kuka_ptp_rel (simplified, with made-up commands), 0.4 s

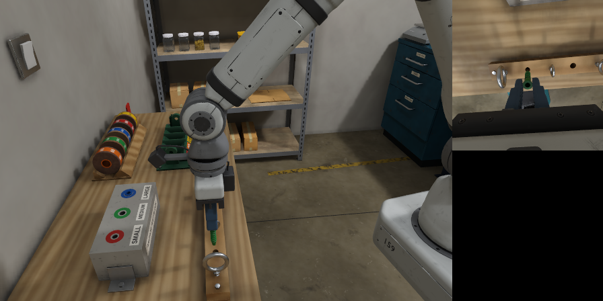R joints 16 25 113 0 41 -6, 519 -135 117, 1 0 -100, -18 -98 0, 16. Torso joints 532. Base. Camera 588 312 535, -20 -84 -50, -97 25 -4

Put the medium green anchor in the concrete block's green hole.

PTP_REL {A1 2.00, A2 3.91, A3 -14.90, A4 -0.01, A5 11.02, A6 -1.97}
GRIP(0.0)
